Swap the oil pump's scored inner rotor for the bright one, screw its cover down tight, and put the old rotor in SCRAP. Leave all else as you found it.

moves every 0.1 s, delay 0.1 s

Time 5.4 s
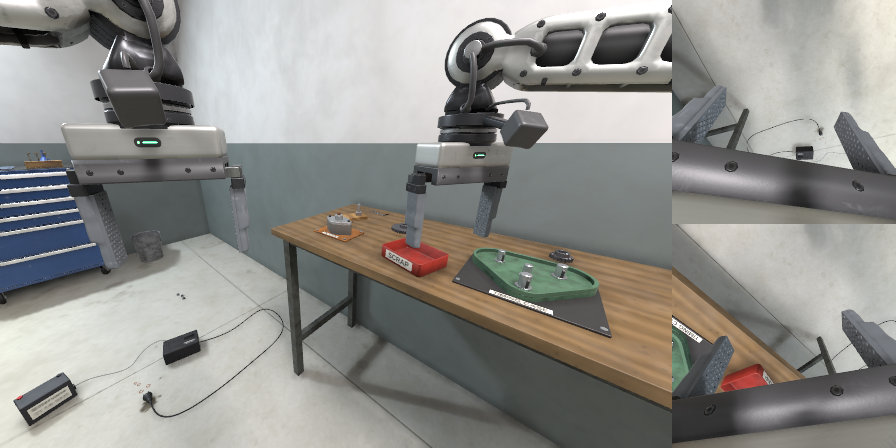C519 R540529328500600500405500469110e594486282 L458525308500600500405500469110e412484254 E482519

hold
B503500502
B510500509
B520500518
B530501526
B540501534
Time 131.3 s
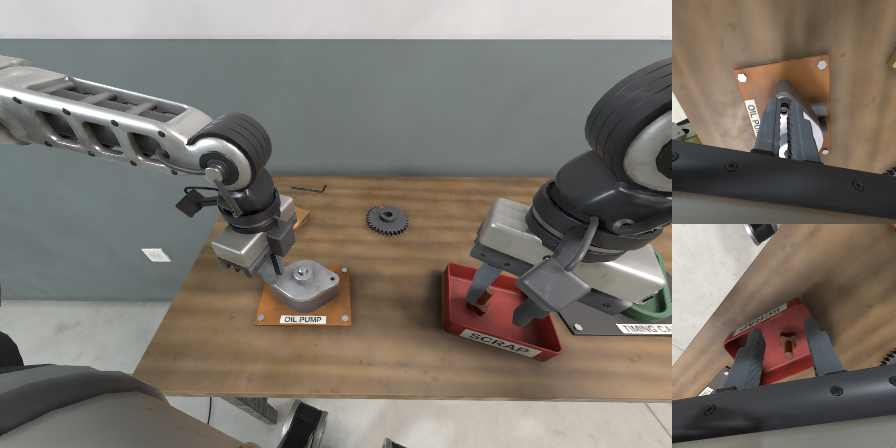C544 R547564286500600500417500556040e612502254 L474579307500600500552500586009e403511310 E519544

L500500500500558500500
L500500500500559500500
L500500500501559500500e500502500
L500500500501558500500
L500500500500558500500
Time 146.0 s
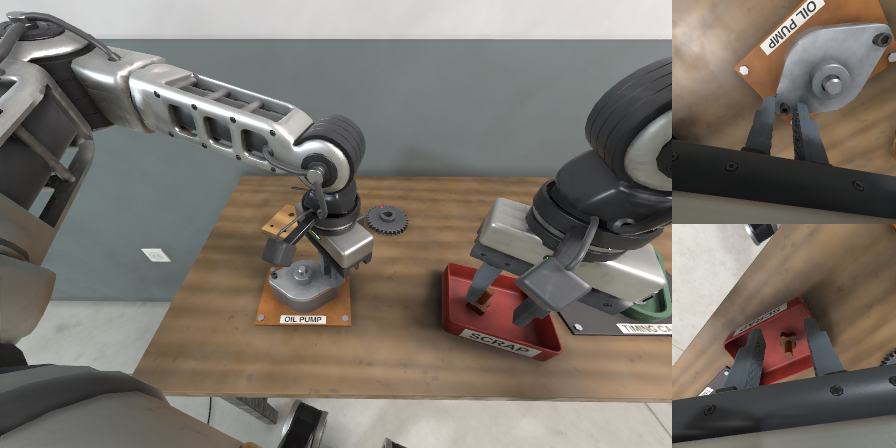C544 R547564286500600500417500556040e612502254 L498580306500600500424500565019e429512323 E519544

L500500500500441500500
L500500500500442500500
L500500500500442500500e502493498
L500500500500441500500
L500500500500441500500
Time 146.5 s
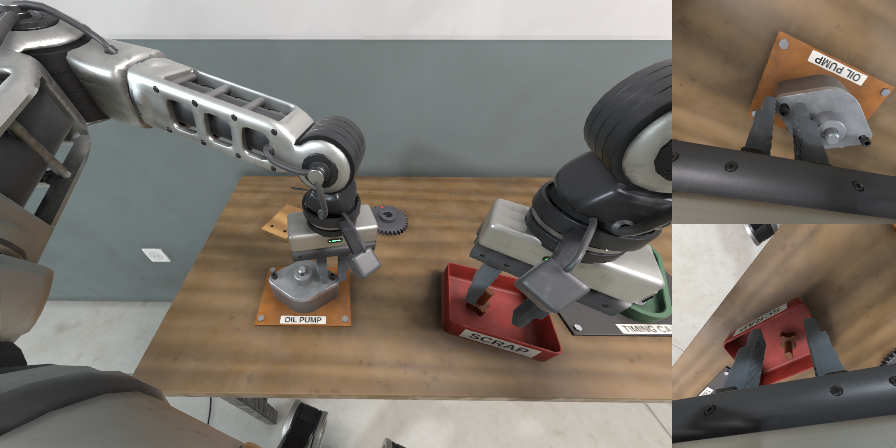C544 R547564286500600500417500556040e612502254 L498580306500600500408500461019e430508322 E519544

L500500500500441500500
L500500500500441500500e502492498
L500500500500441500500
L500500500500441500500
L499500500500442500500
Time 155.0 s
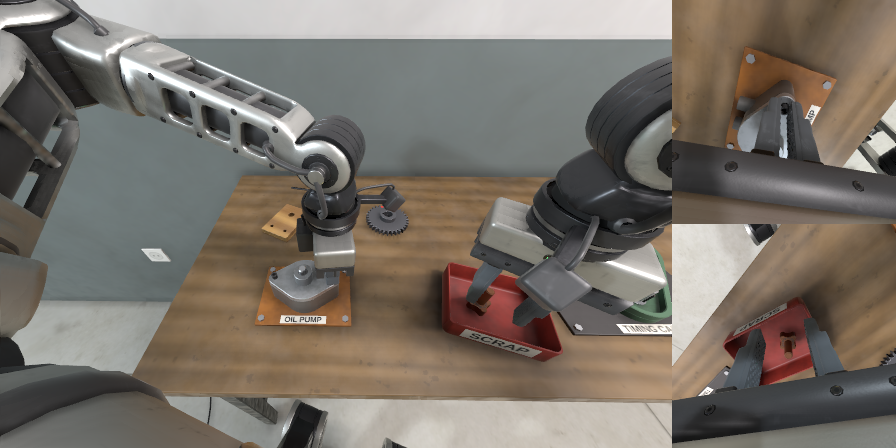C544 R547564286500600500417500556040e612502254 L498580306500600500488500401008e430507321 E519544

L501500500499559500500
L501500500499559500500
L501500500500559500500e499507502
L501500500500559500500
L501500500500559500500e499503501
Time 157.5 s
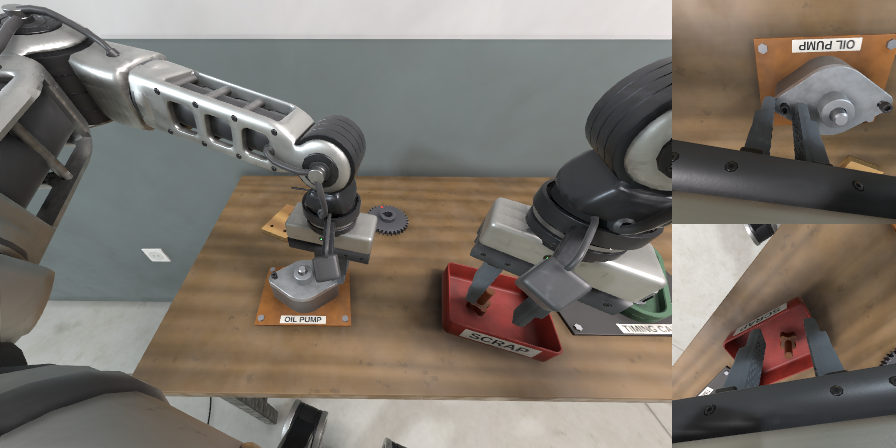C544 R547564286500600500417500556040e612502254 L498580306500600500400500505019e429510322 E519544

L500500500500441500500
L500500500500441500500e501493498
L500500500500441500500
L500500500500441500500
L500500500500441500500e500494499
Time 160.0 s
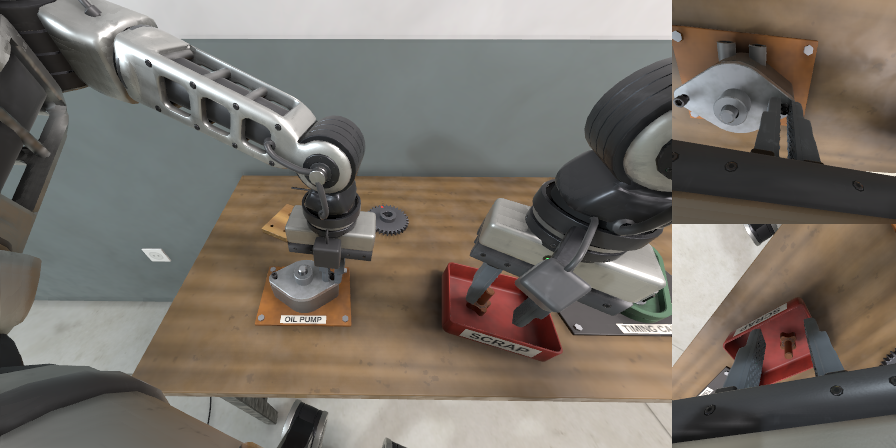C544 R547564286500600500417500556040e612502254 L498580306499600500593500464009e431502320 E519544

L501500501500559499500e497507502
L501500500500559499500
L501500500500558500500
L501500500500559500500e499504501
L501500500500559499500
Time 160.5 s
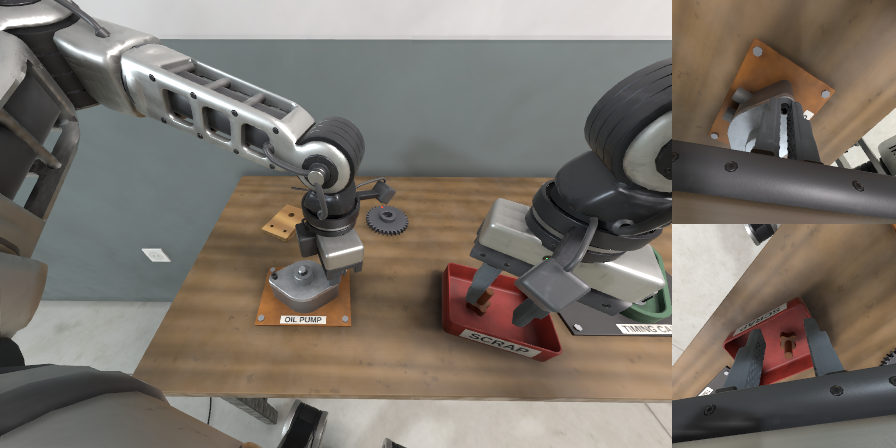C544 R547564286500600500417500556040e612502254 L498580306499600500510500401009e430506321 E519544

L501500500500559499500
L501500500500559499500e500505501
L501500500500559500500
L501500500500559500500
L501500500500559500500
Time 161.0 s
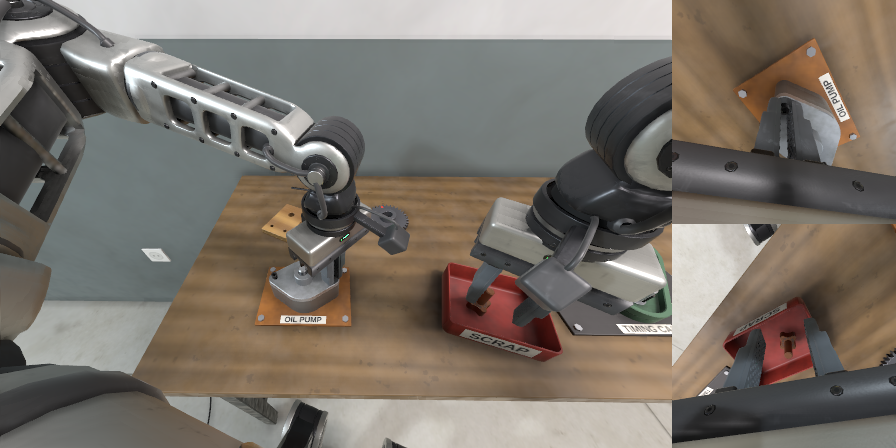C544 R547564286500600500417500556040e612502254 L498580307500600500415500447009e429509322 E519544

L501500499500559500500e500504501
L501500499500559500500
L501500499500559500500
L501500499499559500500e499504501
L501500499499559500500
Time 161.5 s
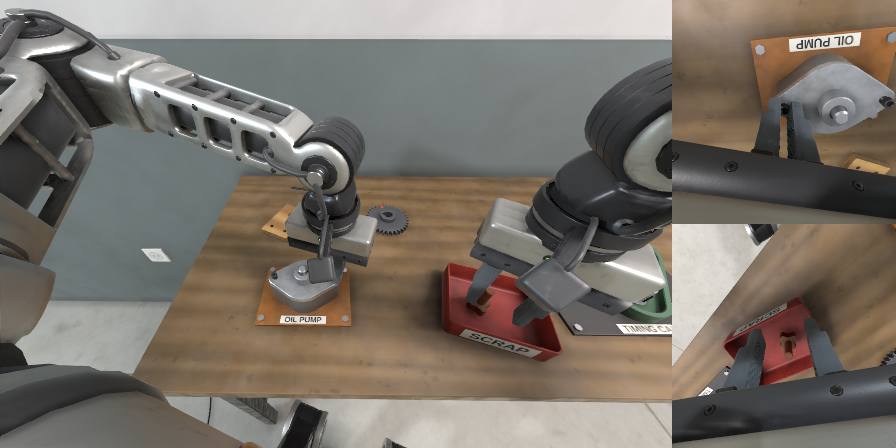C544 R547564286500600500417500556040e612502254 L498580306500600500415500552009e429512323 E519544

L500500500500558500500
L500500500500558500500e501502500
L500500500500555500500
L500500500500535500500
hold
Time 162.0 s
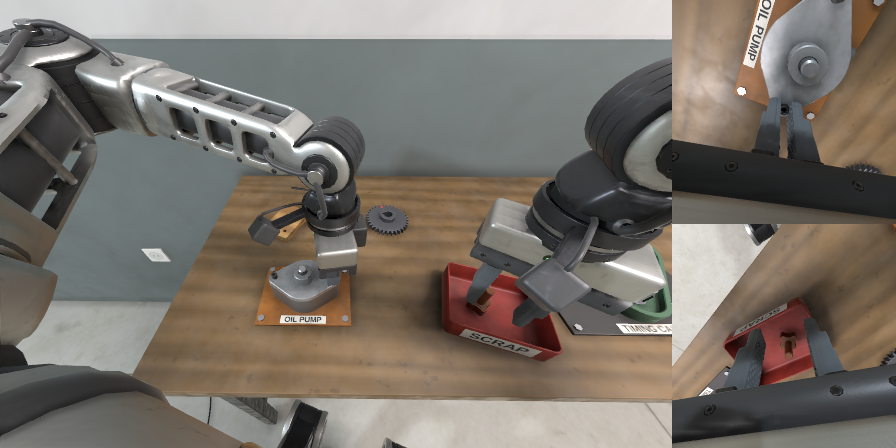C544 R547564286500600500417500556040e612502254 L498580306500600500501500600009e429514323 E519544

L500500500500502500500
hold
hold
L500500500500475500510
L500500500500450500500
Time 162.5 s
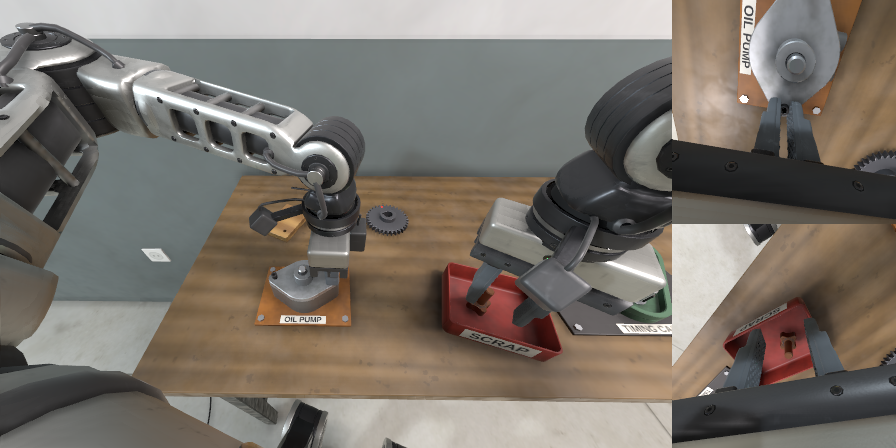C544 R547564286500600500417500556040e612502254 L498580306500600500491500600018e429514323 E519544

L500500500500442500500e501494499
L500500500500442500500
L500500500500441500500
L500500500500441500500e501495499
L500500500500441500500
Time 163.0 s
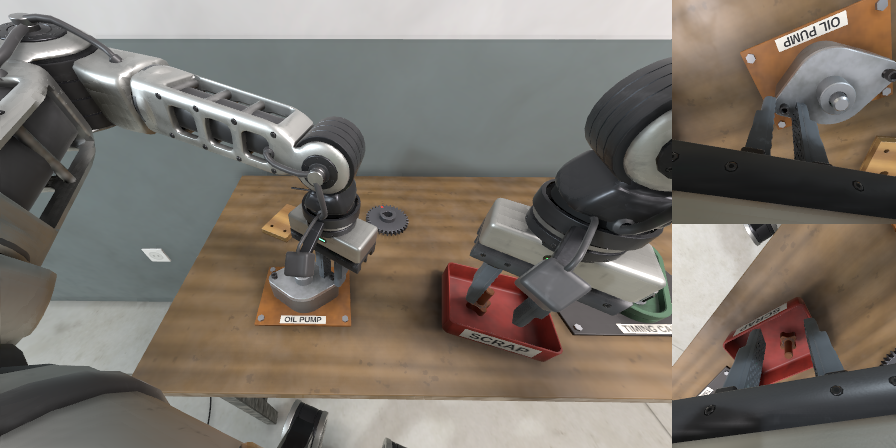C544 R547564286500600500417500556040e612502254 L498580306500600500407500538019e429511322 E519544

L500500500500441500500
L500500500500441500500e501494499
L500499500500441499500
L500499500500441499500
L500500500500441500500e502494499
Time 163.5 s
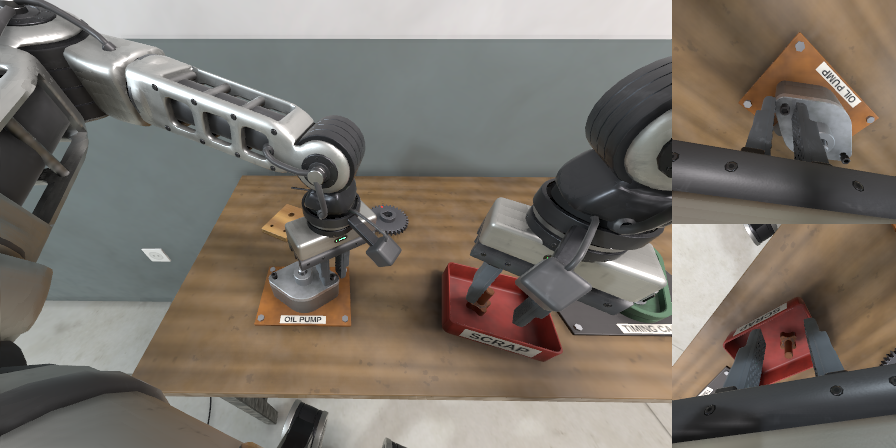C544 R547564286500600500417500556040e612502254 L498580306500600500425500434019e429509322 E519544

L500500500500441500500
L500500500500441500500e502493498
L500501500500441500500
L501500500500441500500
L500500500500442500500e501492498
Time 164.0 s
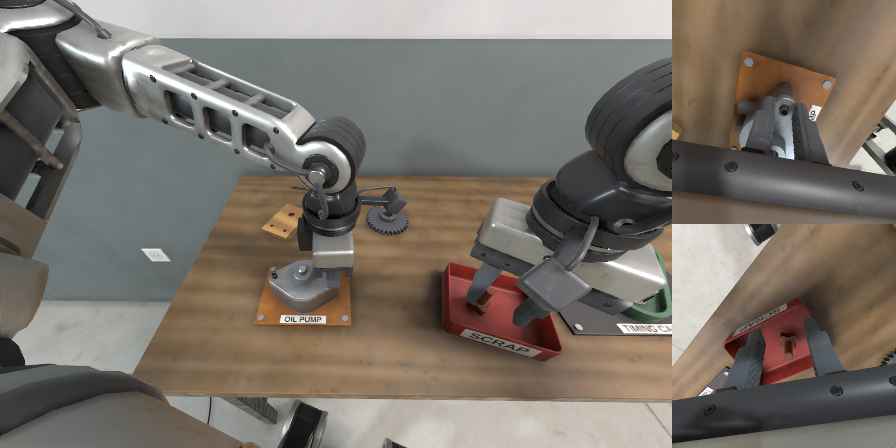C544 R547564286500600500417500556040e612502254 L498580306500600500526500404019e430505321 E519544

L499500500500442500500
L500499499500441500500
L500500499500441500500e502492498
L500500500500441500500
L500500500500441500500
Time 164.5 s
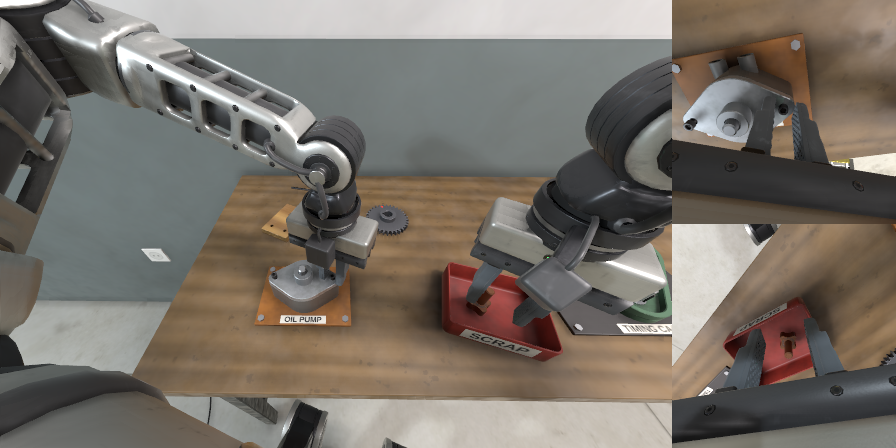C544 R547564286500600500417500556040e612502254 L498580306500600500598500480019e431501320 E519544

L500500500500441500500e502491497
L500500500500441500500
L500500500500441500500
L500500501500449500481
L500500500500491500500
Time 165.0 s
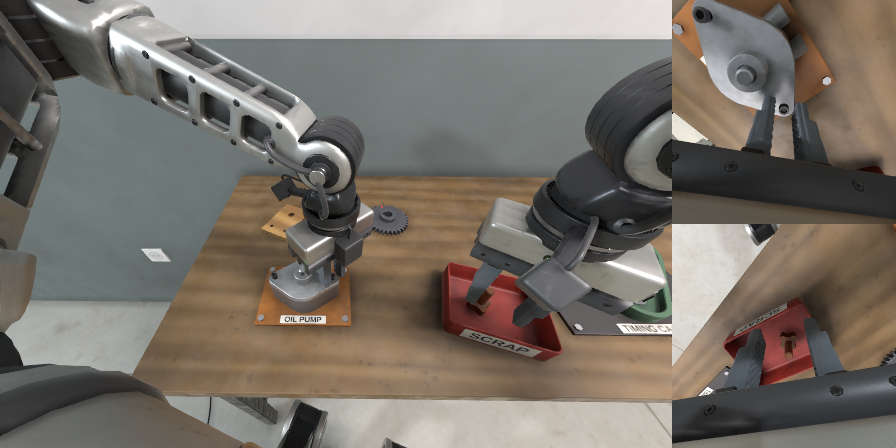C544 R547564286500600500417500556040e612502254 L498580306500600500565500576009e432497319 E519544

L501500500500535500500e498503502
L501500500500555500500
L501500500500558500500
L501500500500559500500e496507503
L501500500500559499500
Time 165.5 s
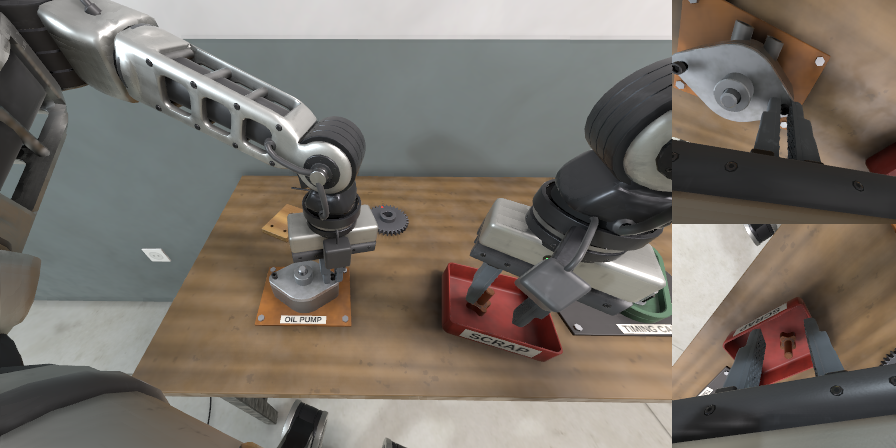C544 R547564286500600500417500556040e612502254 L498580306499600500600501497009e432501320 E519544

L501500500500559499500
L501500500500559500500e498506502
L501500500500559500500
L501500500500559500500
L501500500500559499500e498505501
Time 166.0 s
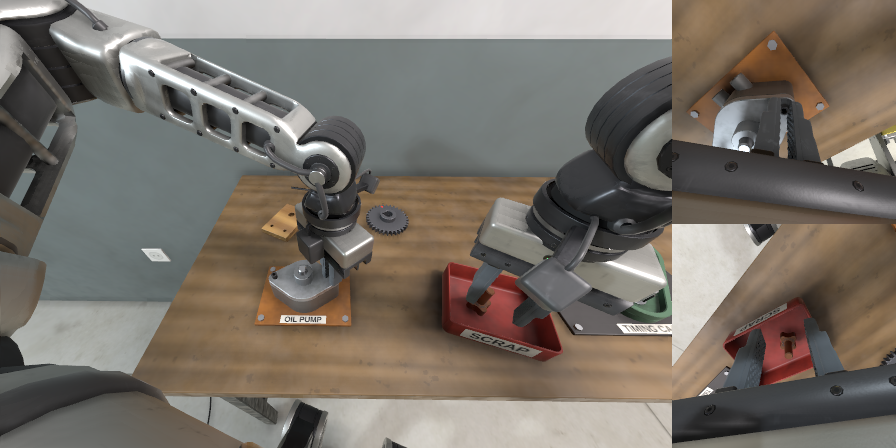C544 R547564286500600500417500556040e612502254 L498580306499600500542500409009e431505321 E519544

L501500500500559499500
L501500500500559500500
L501500500500559500500
L501500500500558500500e500504501
L501500500499558500500
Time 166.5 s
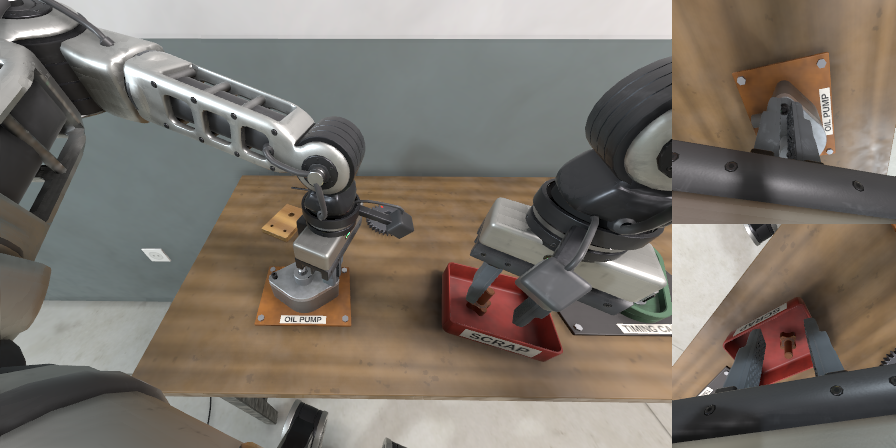C544 R547564286500600500417500556040e612502254 L498580306500600501438500422009e430508322 E519544

L501500500499559500500
L501500500500559500500
L501500500500559500500e499504501
L501500500500559500500
L501500500500559500500
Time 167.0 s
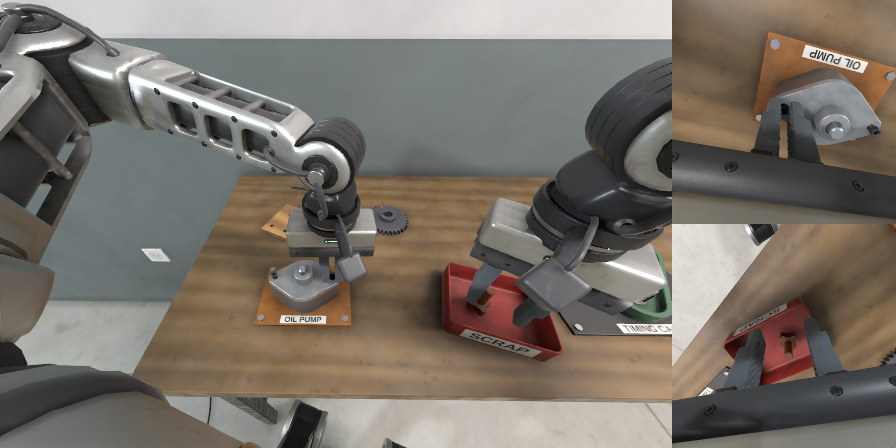C544 R547564286500600500417500556040e612502254 L498580306500600500402500521009e429511322 E519544

L501500500500559500500e499503501
L501500500500559500500
L501500500500559500500
L501500500500559500500e499503501
L501500500500555500500
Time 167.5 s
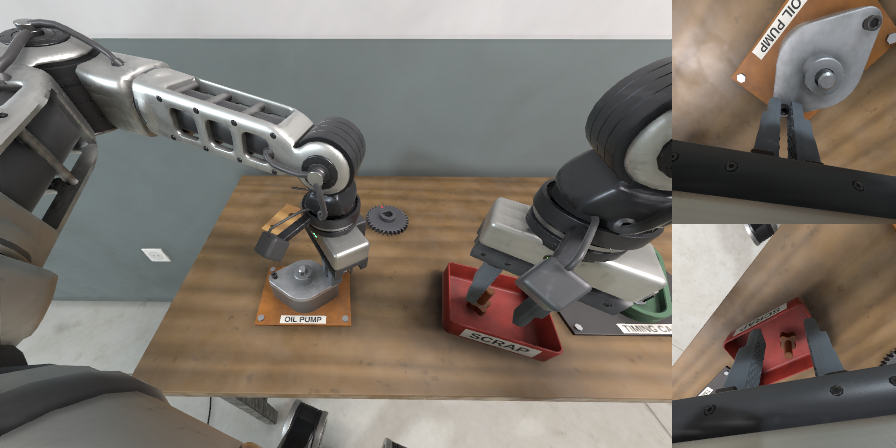C544 R547564286500600500417500556040e612502254 L498580306500600500475500597009e429513323 E519544

L501500500500534500500
L501500500500512500500
hold
hold
L501500500500475500510
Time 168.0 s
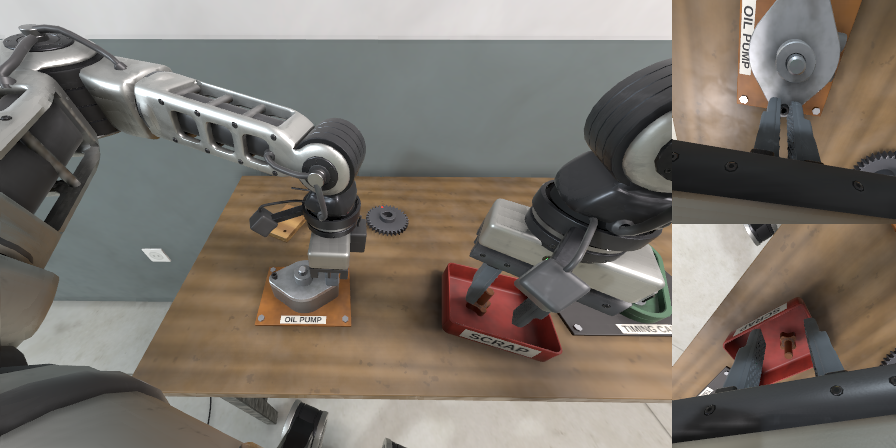C544 R547565286500600500417500556040e612502254 L498580306500600500506500600009e429514323 E519544

L501500500500450499500e500496499
L500500500500441499500
L499500500499441500500
L500500500499441500500e501495499
L500500500500441500500
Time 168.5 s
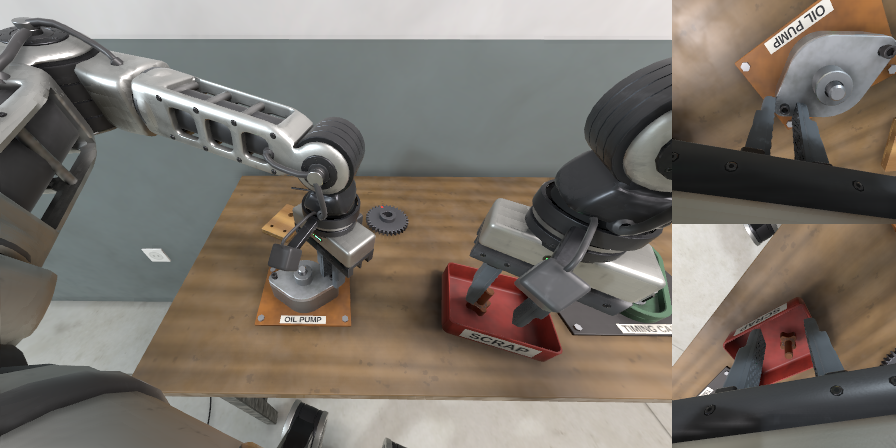C544 R547564286500600500417500556040e612502254 L498580306500600500418500557019e429512323 E519544

L500499500500441500500
L500500500500441500500e501494499
L500500500500441500500
L500500500500442500500
L500500500500442500500e501494499
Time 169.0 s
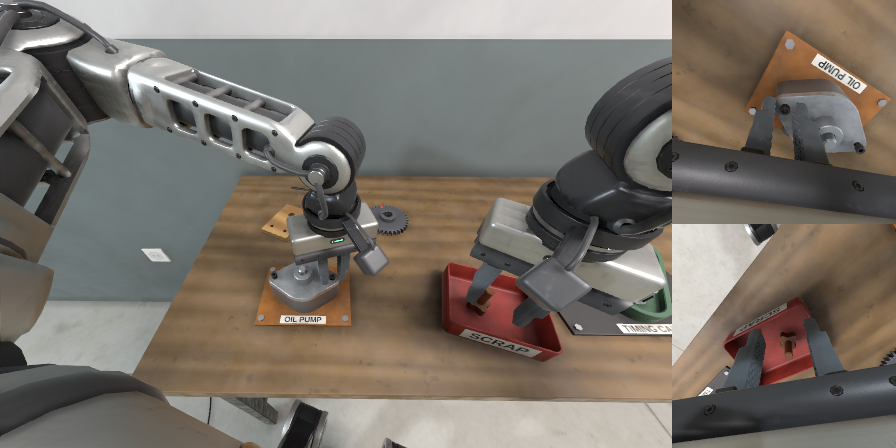C544 R547564286500600500417500556040e612502254 L498580306500600500412500452019e429509322 E519544

L500500500500441500500
L500500500500441500500
L500500500500441500500e500495499
L500500500500441500500
L500500499500441500500e501492498
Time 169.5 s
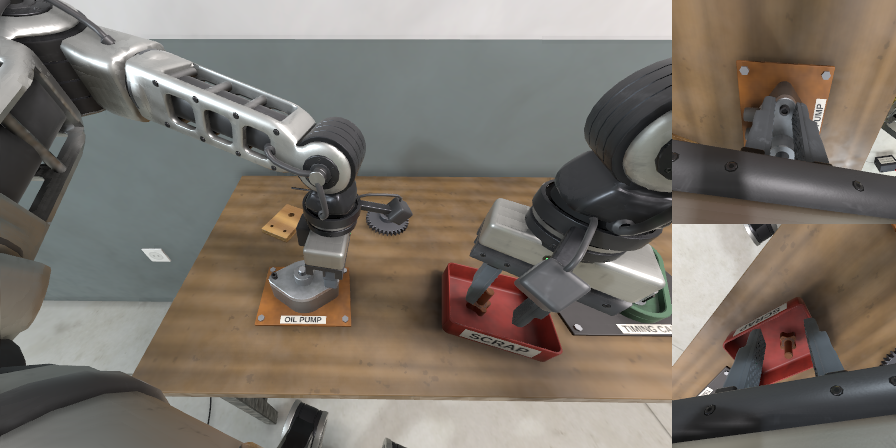C544 R547565286500600500417500556040e612502254 L498580306500600500504500400019e430507322 E519544

L500500500500441500500
L500500500500442500500
L500500500500442500500e502492498
L500500500500441500500
L500499500500441500500
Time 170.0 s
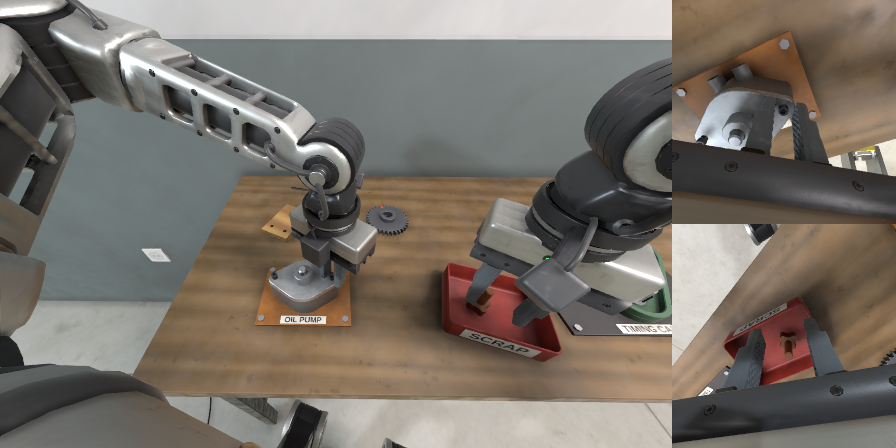C544 R547565286500600500417500556040e612502254 L498580306500600500591500459019e431503320 E519544

L500500500500441500500
L500500500500441500500e503490496
L500500500500441500500
L500500500500441500500
L500500500500450500481
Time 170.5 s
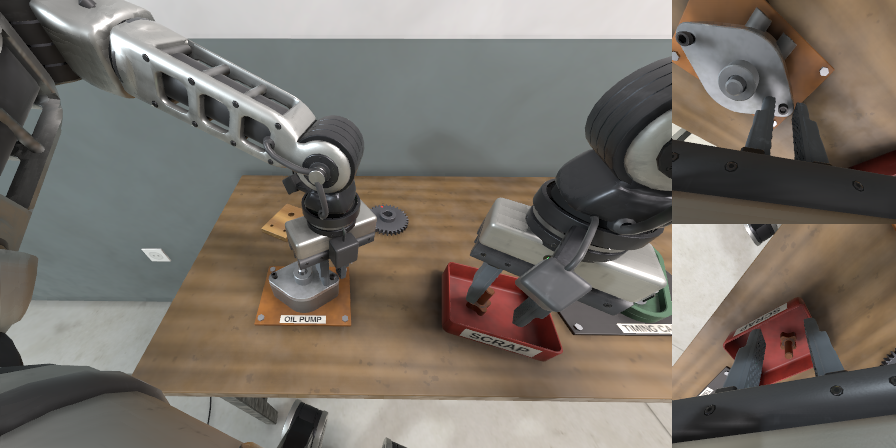C544 R547564286500600500417500556040e612502254 L498580306500600500577500563019e432498319 E519544

L500500500500491500500
L500500500500534500500e501503501
L500500500500555500500
L500500500500559500500
L501500500500559500500
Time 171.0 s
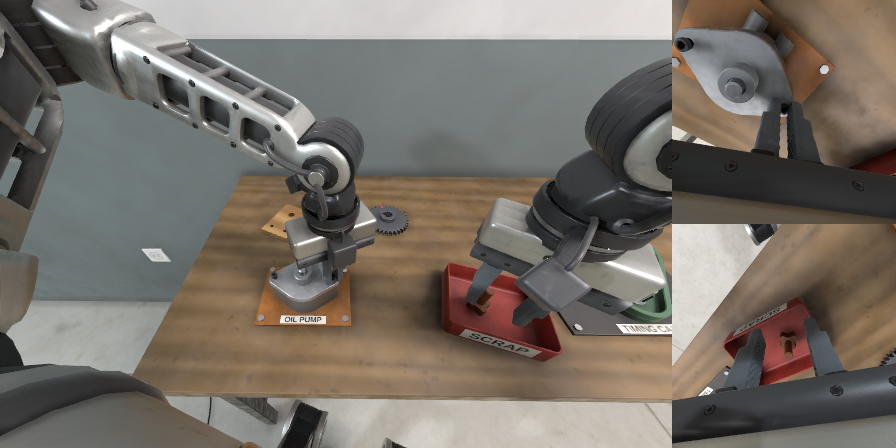C544 R547564286500600500417500556040e612502254 L498580306500600500598500518009e431500320 E519544

L501500501500559500500
L501500501500559500500e499505502
L501500501500559500500
L501500500500559499500
L501500500500558499500
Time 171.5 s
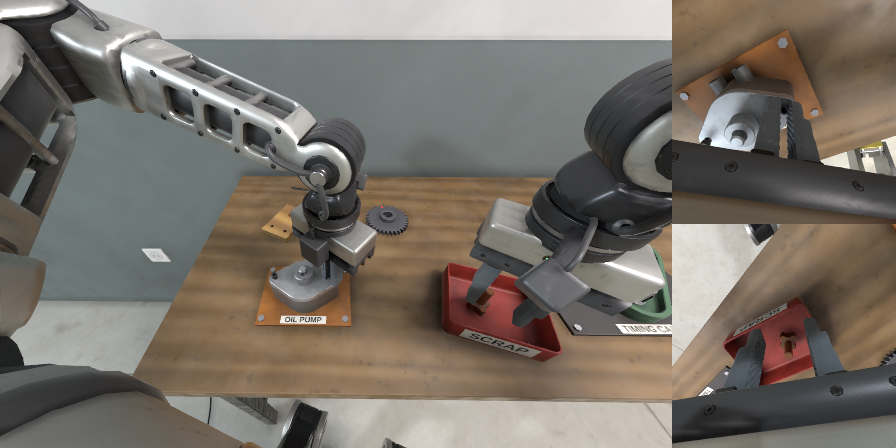C544 R547565286500600500417500556040e612502254 L498580306499600500560500420009e431505321 E519544

L501500500500558499500e498505501
L501500500500559499500
L501500500500559499500
L501500500500559500500e500504501
L501500500500559500500
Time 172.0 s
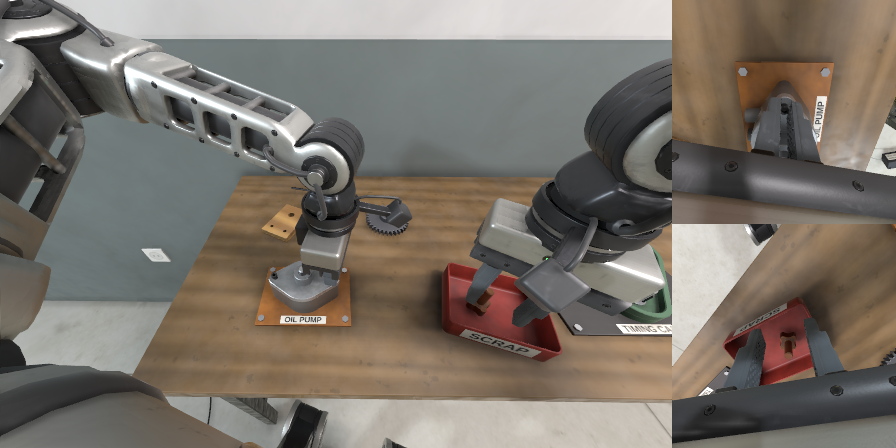C544 R547564286500600500417500556040e612502254 L498580306500600500456500410009e430508322 E519544

L501500500500559500500
L501500500500559499500e498506501
L501500500500559500500
L501500500500559500500
L501500499500559500500e499504501
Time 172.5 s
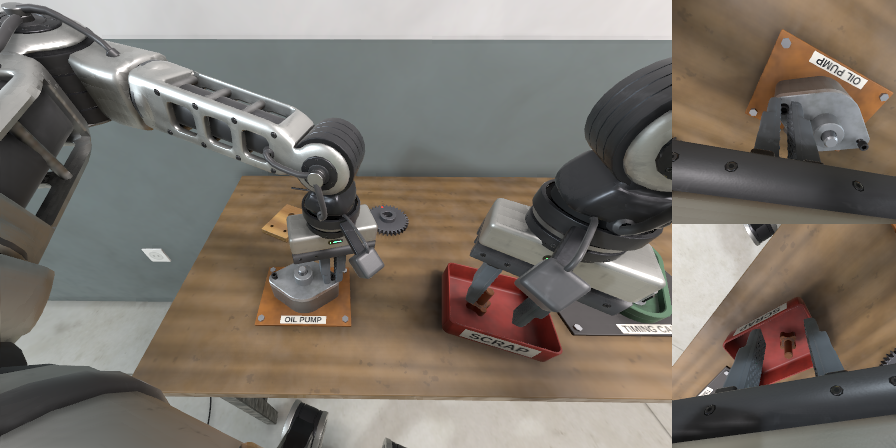C544 R547564286500600500417500556040e612502254 L498580307500600500400500499009e429511323 E519544

L501500500500559500500
L501500500500559500500
L501500500500559500500e501502500
L501500500500559500500
L500500499500560500500
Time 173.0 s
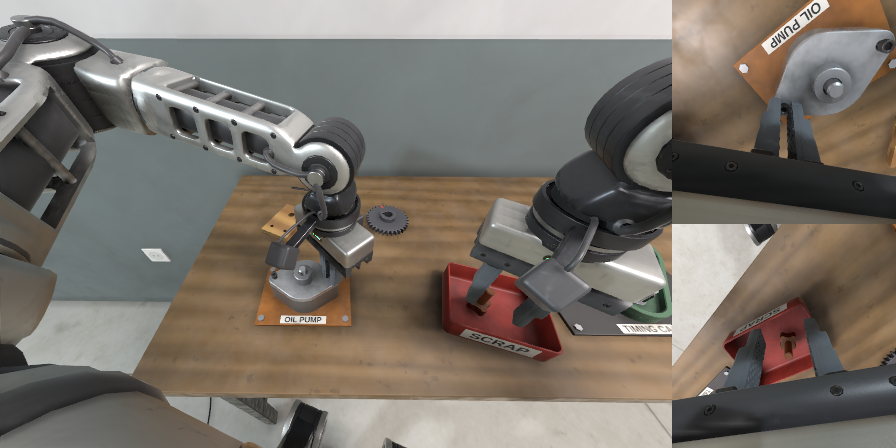C544 R547564286500600500417500556040e612502254 L498580307500600500454500589009e429513323 E519544

L500500499500556500500
L500500500500535500500e500500500
hold
L500500500500502500500
hold
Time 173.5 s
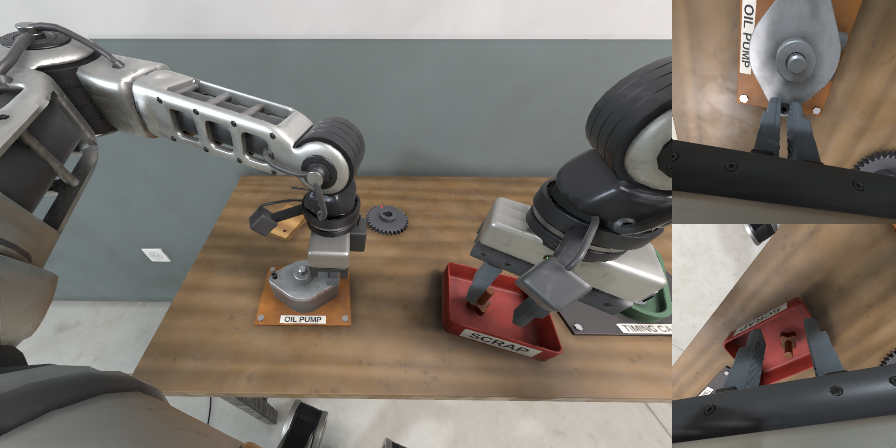C544 R547564286500600500417500556040e612502254 L498580306500600500506500600009e429514323 E519544

L500500500500500500510
hold
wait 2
L500499500
L500493500
L499486500
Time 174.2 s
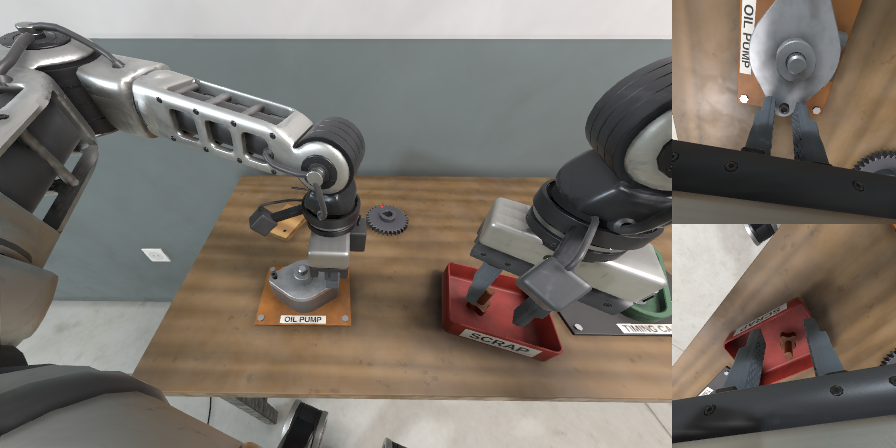C544 R547564286500600500417500556040e612502254 L498580306500600500506500600019e429513323 E519544

L498482500500496500500
L496483500500490500500
L494488500500476500500
L493494500500461500500
L492498500500452500500e493491495
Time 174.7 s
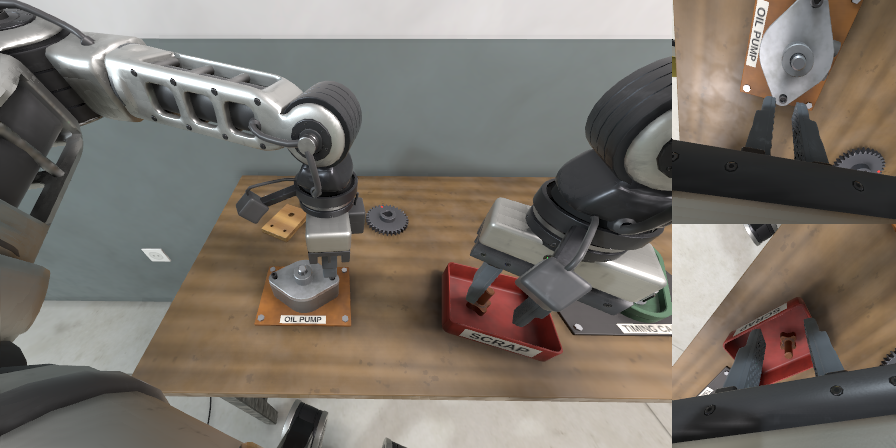C544 R547564286500600500417500556040e612502254 L496572306500600500479500598019e425509321 E519544

L491499500499450500500
L491499500499449500500
L490500500500449500500
L490500500500449500500e491494494
L490500500500449500500e490493494
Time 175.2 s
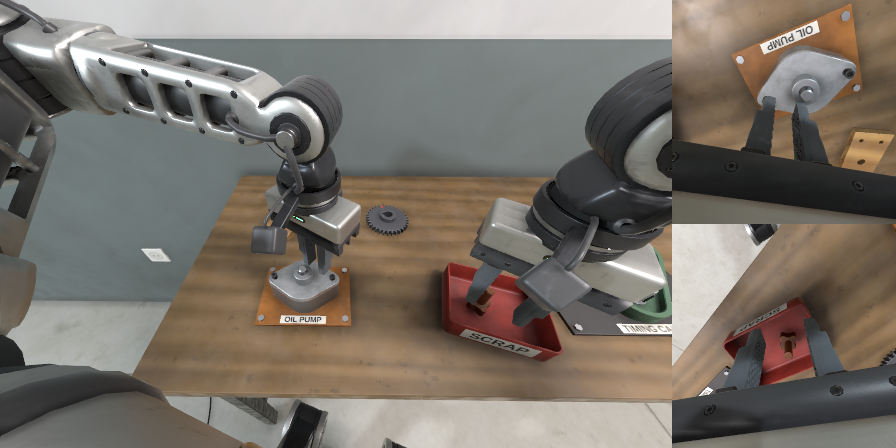C544 R547564286500600500417500556040e612502254 L491571306500600500408500540019e420506318 E519544

L490500500500448500500e490495494
L490501500500448500500e490497494
L490500500500449500500e490497494
L490500500500449500500e490496494
L490500500500449500500e490497494
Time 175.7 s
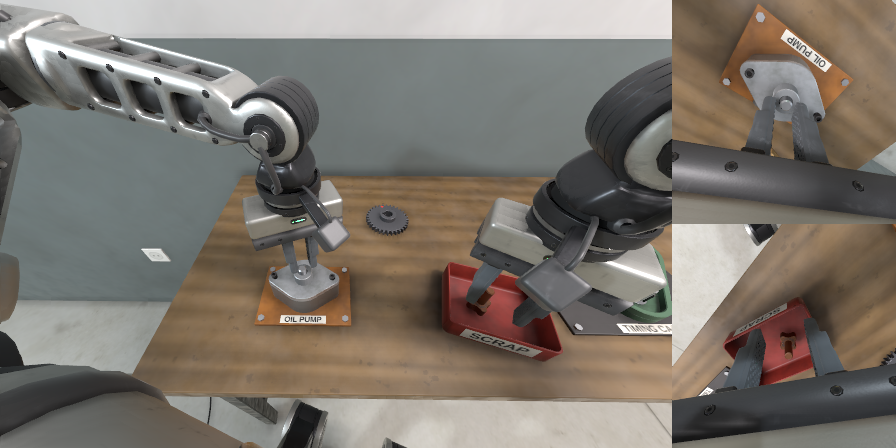C544 R547564286500600500417500556040e612502254 L486572306500600500415500447019e414504315 E519544

L490500500500449500500e490497493
L490500501500449500500e490497493
L490500500500449500500e490498493
L490500500500448500500e490498493
L491500500500448500500e490497493
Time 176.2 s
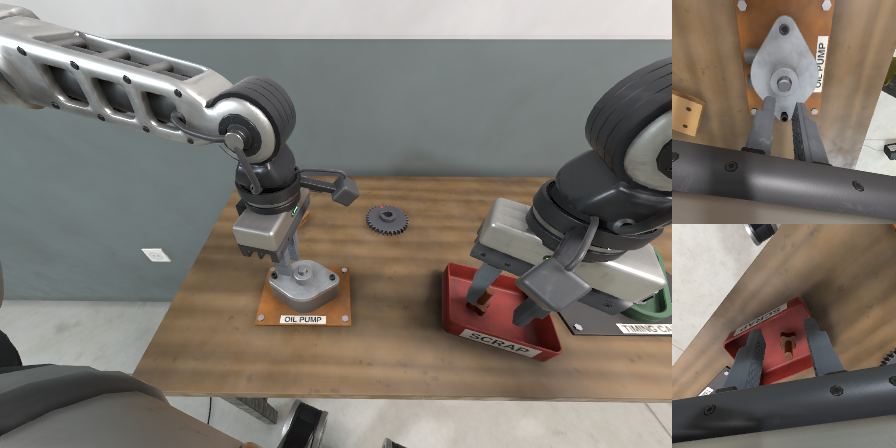C544 R547564286500600500417500556040e612502254 L480572307500600500495500400019e409503311 E519544

L491501500500449500500e491497493
L492502500500449500500e492499494
L493503500500449500500e494501496
L494504500500449500500e495499496
L496504500500449500500e497497497
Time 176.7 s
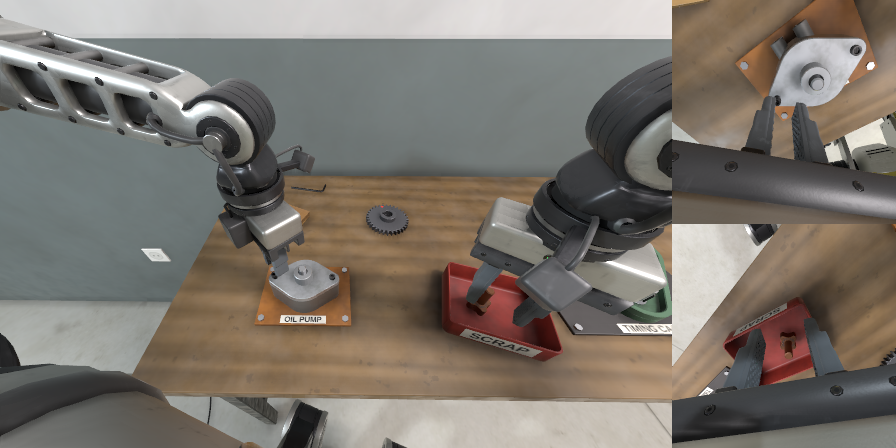C544 R547564286500600500417500556040e612502254 L476573307500600500580500440019e405502308 E519544

L497505500500449500500e498498498
L497506500500448500500e499497498
L498506500500448500500
L499507500500449500500
L500508500500449500500
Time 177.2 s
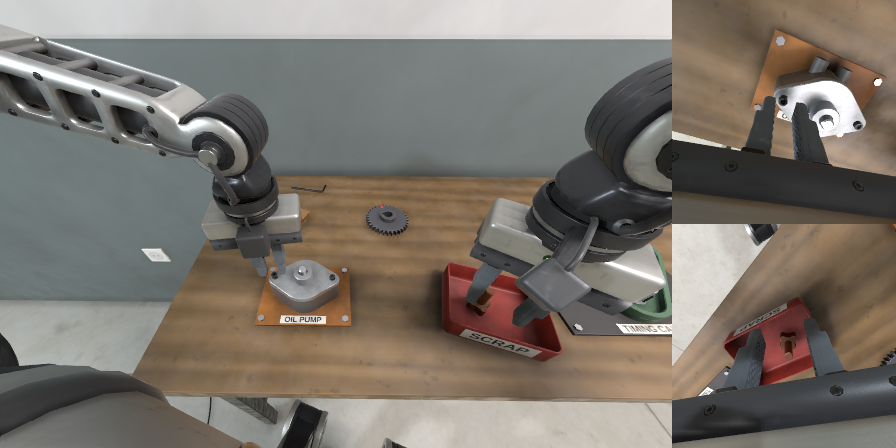C544 R547564286500600500417500556040e612502254 L474576307500600500595500532019e405501307 E519544

L500508500500451500500e504498502
L500507500500455500500e504496501
L500505500500465500500
L500503500500478500500
L500502500500489500500
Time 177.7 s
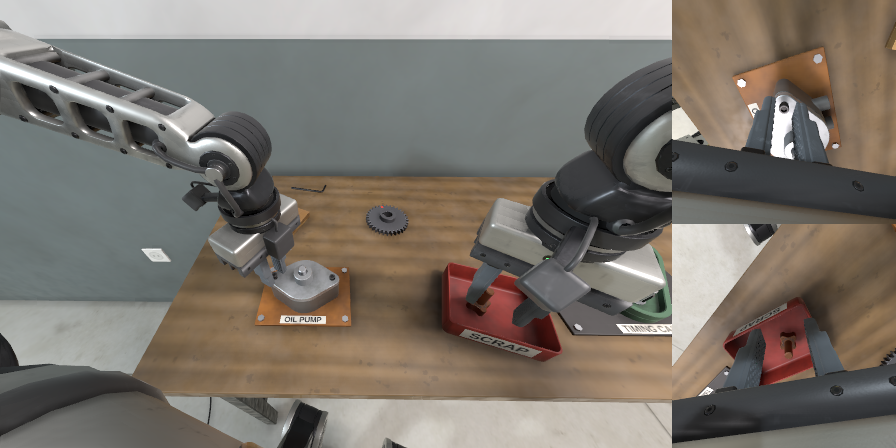C544 R547564286500600500417500556040e612502254 L474579307500600500545500589019e406501308 E519544

hold
hold
hold
L500500500500525500481
L500500500500550500500e496511502
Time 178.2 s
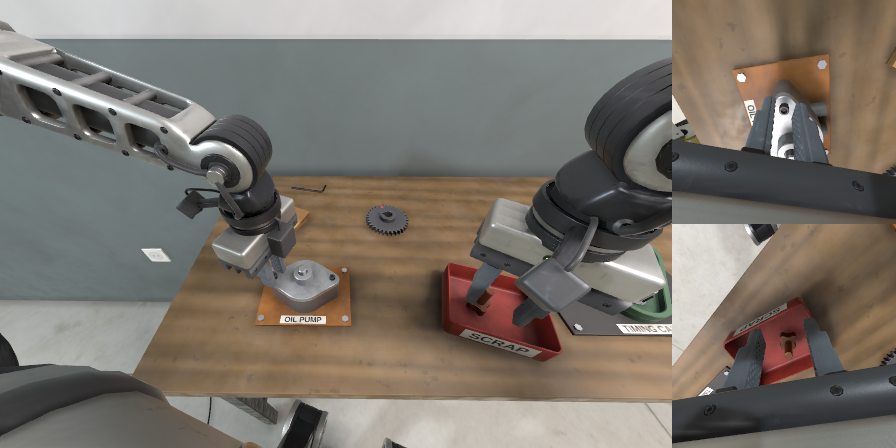C544 R547564286500600500417500556040e612502254 L474580307500600500543500590019e406501308 E519544

L500500500500558500500
L500500501500558500500
L500500501500559500500
L500500501500559500500
L501500501500559500500e500502501
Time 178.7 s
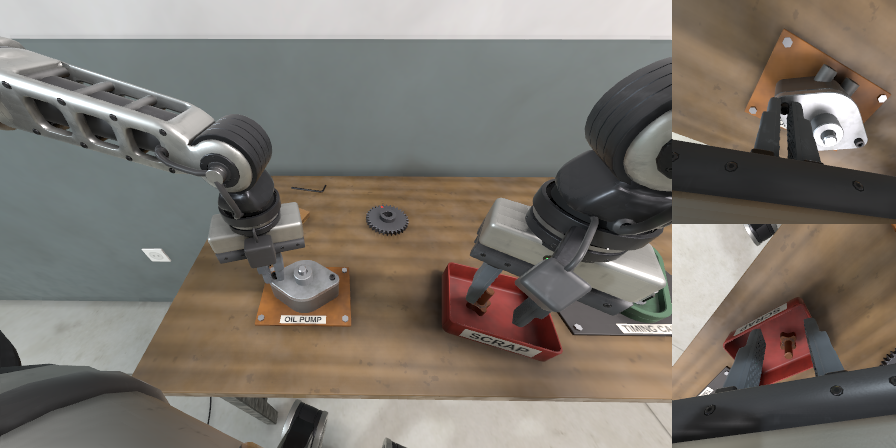C544 R547564286500600500417500556040e612502254 L474580306500600500600500503009e404506309 E519544

L501500501501559500500
L501500501501559499500
L501500501500559499500e499502500
L501500501500559500500
L502500501500559500500
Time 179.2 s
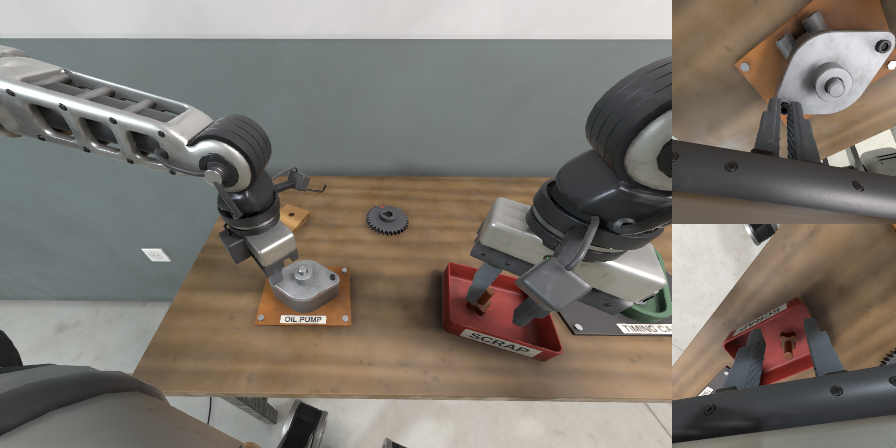C544 R547564286500600500417500556040e612502254 L474580307500600500547500412009e404508309 E519544

L502500500500559499500e500502500
L502500500500559499500
L502500500500559499500
L502500499500559499500
L502500499500559500500e500502501
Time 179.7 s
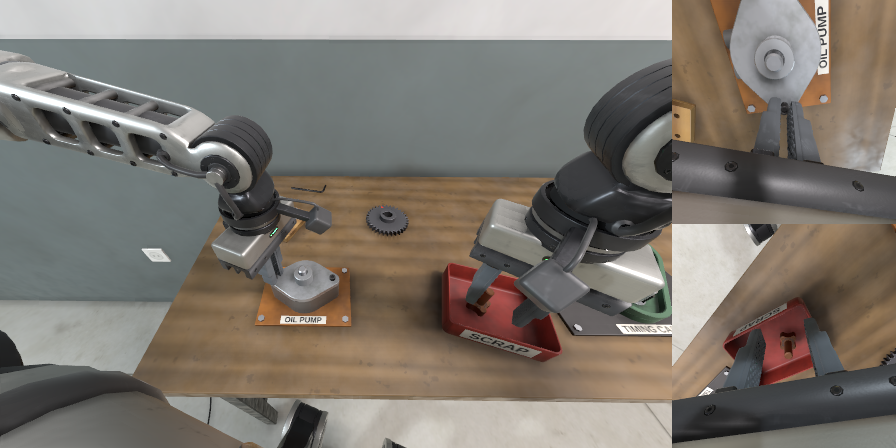C544 R547565286500600500417500556040e612502254 L474580307500600500442500418009e403510310 E519544

L502500499499559500500
L502500499499559500500e499499500
L501500499499559500500
L501500499500559500500
L501500499500558500500e499503501
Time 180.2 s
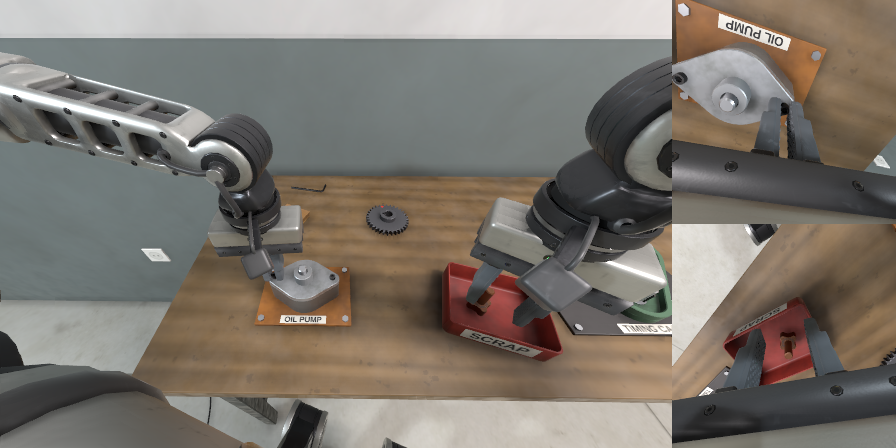C544 R547564286500600500417500556040e612502254 L474580307500600500401500515009e403511310 E519544

L501500499500559500500
L500500499499559500500e500500500
L500500499499559500500
L500500499500555500500
L500500499500534500500
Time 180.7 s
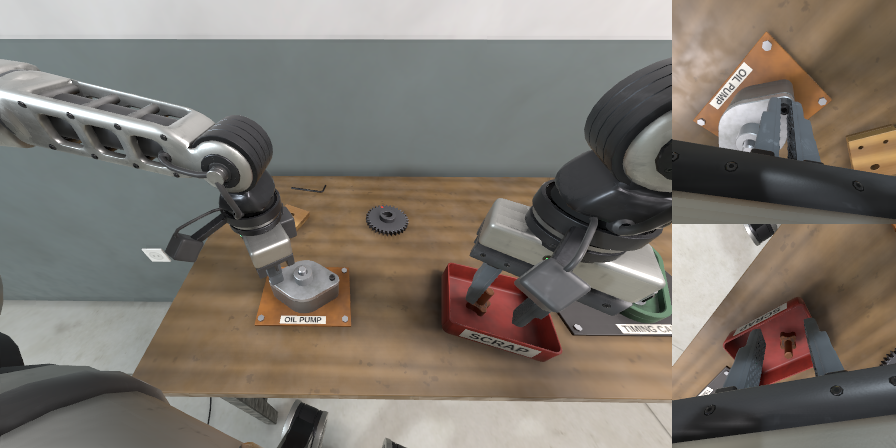C544 R547565286500600500417500556040e612502254 L474580307500600500469500595009e403512310 E519544

L500500500500512500500
hold
hold
L500500500500475500510e500495499
L500500500500451500500
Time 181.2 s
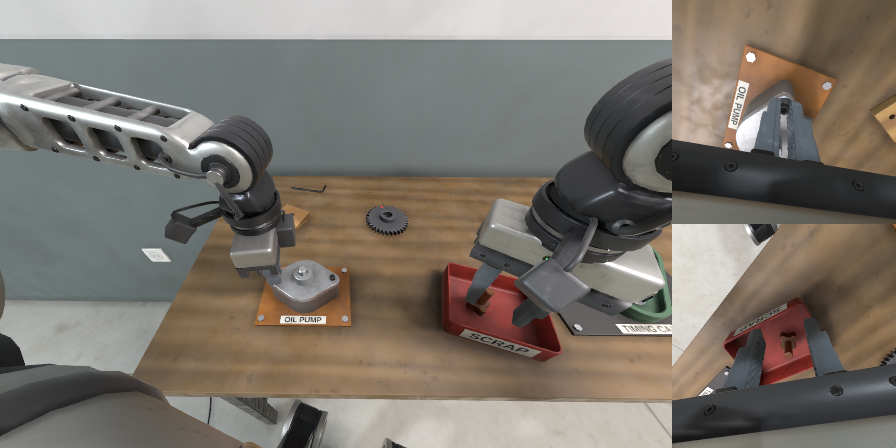C544 R547565286500600500417500556040e612502254 L474580307500600500484500599011e403512310 E519544

L500500500500442500500
L500500500500441500500e501497500
L500500500500441500500
L500499500500441500500
L500500500500441500500e500498500
